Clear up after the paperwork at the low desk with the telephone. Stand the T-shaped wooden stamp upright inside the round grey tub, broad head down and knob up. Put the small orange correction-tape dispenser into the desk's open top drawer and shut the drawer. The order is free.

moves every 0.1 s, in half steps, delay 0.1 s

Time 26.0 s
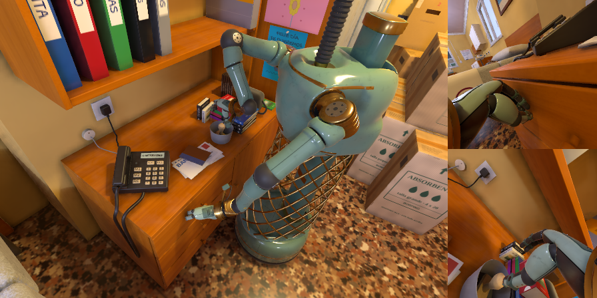C543 R506638447487592537438463569060t513503605i518575606m504576605e512563442 L485697366453582533583529548004t513470605i517454605m504451606e540618352

hold
Li502490502
R500502504 Li502489502
hold
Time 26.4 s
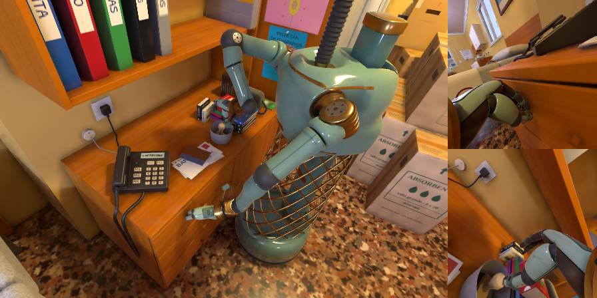C543 R506638447487592537438463569060t513503605i518575606m504576605e512563442 L485697366453582533583529548004t513470605i517454605m504451606e540618352

L496498507i502488503
hold
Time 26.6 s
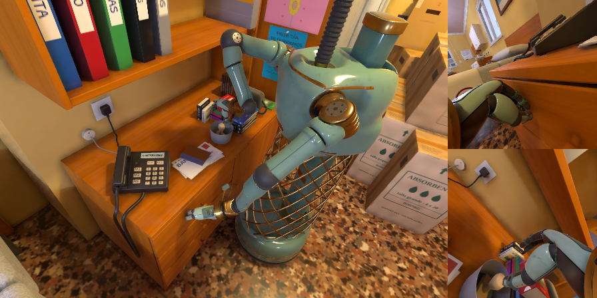C543 R506639447487592537438463570060t513503605i518575606m504576605e511563442 L485697366453582533583529548004t513470605i518454604m504451606e540618352

Li502488503
L504496500t500508500i502478502m500492500
L519492490t500517500i502468500m500485500
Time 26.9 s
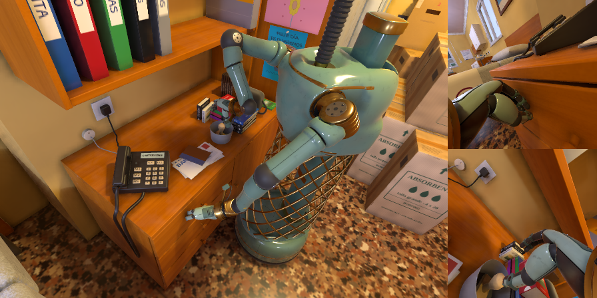C543 R506639447487592537438463569060t513503605i518575606m504576605e512563442 L486697366453582533583529548004t513470605i518454604m504451606e540618352

L537486475i502466498m500487500
L554484462i501474496m500489500
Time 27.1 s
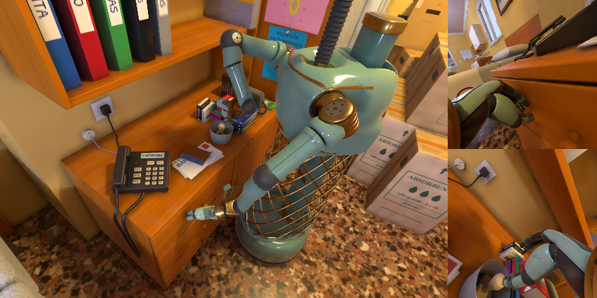C543 R505639447487592537438463570060t513503605i518575606m504576605e512564442 L487696365453582533583529548019t513475605i518441606m504445606e540617350

L557486461i499500499
L548490470t500502500i498512502
